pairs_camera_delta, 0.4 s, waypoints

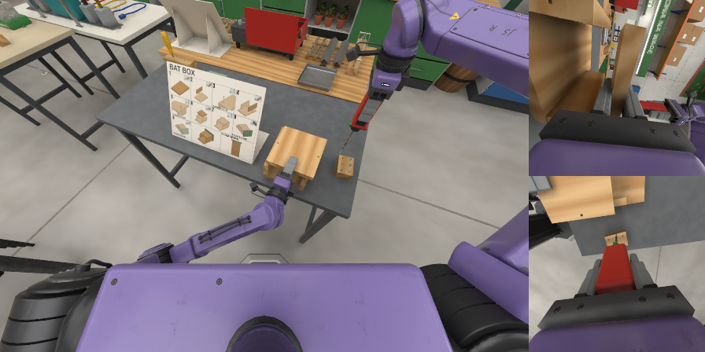R 292 -187 506, 5 51 86, 36 -81 46, 46. L 98 -45 616, 42 -79 45, 0 -50 -87, 22. Base. Head 0 60. Camera 636, 0 -49 -87

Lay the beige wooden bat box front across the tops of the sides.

R: position x=-76 y=-5 z=-62 rotation rx=+0.0 ry=+0.5 rz=+2.0 grip=-10 | L: position x=-12 y=-3 z=+18 rotation rx=+0.5 ry=+0.1 rz=-0.6 grip=-22 | base forward=+0 left=+0 turn_left=+0.0
